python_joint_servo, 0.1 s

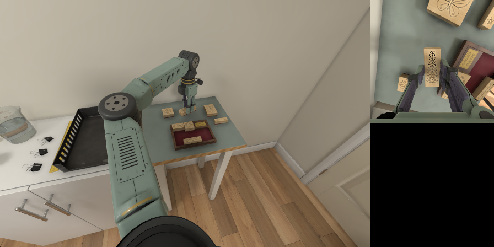R joints -14 98 89 68 84 94 19, 819 -221 70, 1 0 -100, -96 -29 -1, 33. Torso joints 618. Camera 234 -25 551, 68 -21 -70, -30 -95 0
arm.servo_j([-0.241, 1.706, 1.547, 1.189, 1.461, 1.642, 0.328])
arm.gripper.move(0.033)
torso.move(0.618)

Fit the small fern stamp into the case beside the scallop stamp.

arm.servo_j([-0.301, 1.724, 1.537, 1.293, 1.440, 1.645, 0.134])
arm.gripper.move(0.025)
